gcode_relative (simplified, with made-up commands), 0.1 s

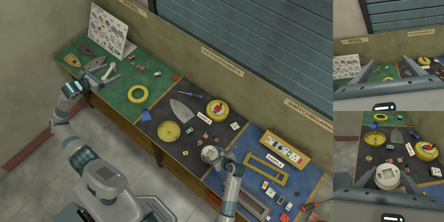R 626 -82 88, 15 72 -68, 98 -21 0, 88. L 483 541 464, 94 3 -35, 5 -100 4, 104. Camera 105 -362 1657, 30 38 -88, 71 -70 -6

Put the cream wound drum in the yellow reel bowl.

T1 G91 G1 X-2.4 Y12.8 Z6.9 A-0.1 B0.0 C-0.8 S78.3
T2 G91 G1 X7.1 Y-0.6 Z-23.1 A0.5 B1.8 C-1.8 S79.3
